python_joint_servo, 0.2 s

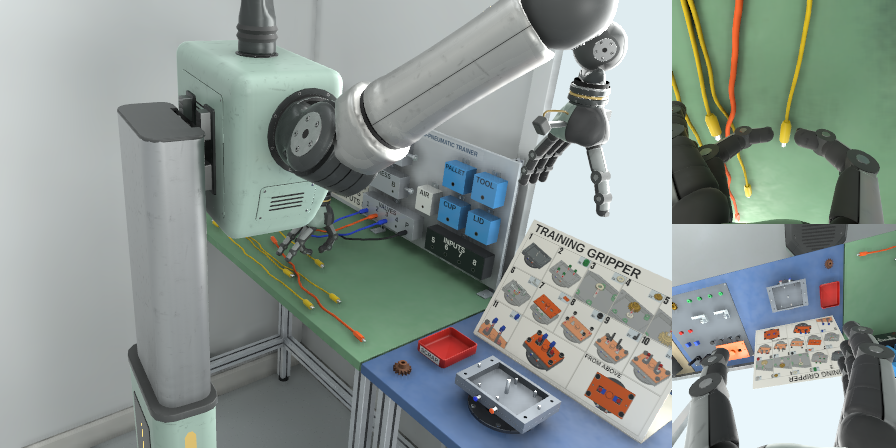R joints 151 44 -136 108 -80 39 50, 479 -311 1337, 0 0 -100, 0 100 0, 126, tips 0 -75 145, 23 74 147, 0 74 147, -23 74 147. L joints 76 65 -116 99 -54 -5 -53, 398 392 889, -7 -8 -99, 99 10 -8, 21, tips 0 20 129, 23 -102 129, 0 -19 130, -23 -102 129. Torso joints 912. Base. Camera -353 -964 1707, 47 78 -42, 87 -49 6
right.servo_j([2.634, 0.760, -2.374, 1.886, -1.402, 0.673, 0.879])
right.gripper.move(0.126)
right.move_thumb(0.000, -0.075, 0.145)
right.move_index(0.023, 0.074, 0.147)
right.move_middle(0.000, 0.074, 0.147)
right.move_ring(-0.023, 0.074, 0.147)
left.servo_j([1.330, 1.140, -2.027, 1.728, -0.934, -0.095, -0.920])
left.gripper.move(0.021)
left.move_thumb(0.000, 0.020, 0.129)
left.move_index(0.023, -0.102, 0.129)
left.move_middle(0.000, -0.019, 0.130)
left.move_ring(-0.023, -0.102, 0.129)
torso.move(0.912)
base.move(0.000, 0.000, 0.000)

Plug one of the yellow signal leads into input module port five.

right.servo_j([2.635, 0.760, -2.374, 1.887, -1.402, 0.673, 0.880])
left.servo_j([1.292, 1.110, -2.031, 1.692, -0.894, -0.100, -0.928])
left.move_middle(0.000, -0.018, 0.130)
